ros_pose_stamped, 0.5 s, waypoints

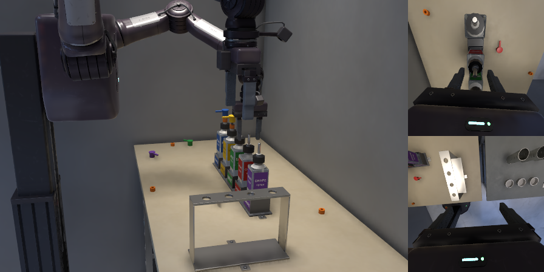R 376 -401 449, 0 0 -100, 0 -100 0, 110. L 568 80 228, 0 0 -100, -100 8 0, 53. Base. Camera 131 -1174 634, 21 93 -29, 98 -22 1
right_pose: {position: {x: 0.3762, y: -0.4015, z: 0.4493}, orientation: {x: -1.000, y: 0.000, z: 0.001, w: 0.002}}
right_gripper: {position: 0.1100}
left_pose: {position: {x: 0.5680, y: 0.0797, z: 0.2279}, orientation: {x: -0.677, y: 0.736, z: 0.000, w: 0.001}}
left_gripper: {position: 0.0532}
base: {forward: 0.0000, left: 0.0000, turn_left: 0.000}

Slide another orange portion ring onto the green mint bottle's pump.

right_pose: {position: {x: 0.3754, y: -0.4008, z: 0.4498}, orientation: {x: -1.000, y: 0.000, z: 0.001, w: 0.001}}
left_pose: {position: {x: 0.5124, y: 0.1468, z: 0.2773}, orientation: {x: -0.780, y: 0.625, z: -0.014, w: -0.008}}
base: {forward: 0.0000, left: 0.0001, turn_left: 0.000}
